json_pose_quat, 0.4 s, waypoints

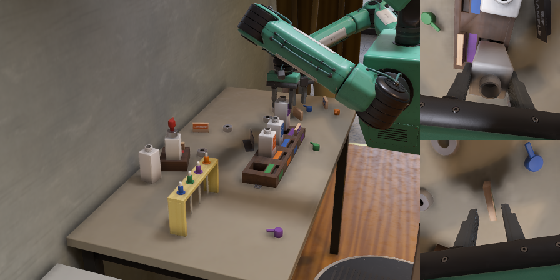R 469 -338 72, -1 0 -100, -70 -71 0, 34. L 463 -113 141, 0 0 -100, 100 5 0, 49. Base. Camera -105 1645 867, 40 -81 -43, -90 -43 -3
{"right": {"position": [0.469, -0.338, 0.072], "rotation": [0.001, 0.925, -0.381, -0.002], "gripper": 0.034}, "left": {"position": [0.463, -0.113, 0.141], "rotation": [0.002, -0.688, -0.726, -0.001], "gripper": 0.049}, "base": [0.000, 0.000, 0.000]}

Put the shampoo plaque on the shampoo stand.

{"right": {"position": [0.468, -0.338, 0.046], "rotation": [0.001, 0.926, -0.377, -0.003]}, "left": {"position": [0.462, -0.114, 0.131], "gripper": 0.039}}
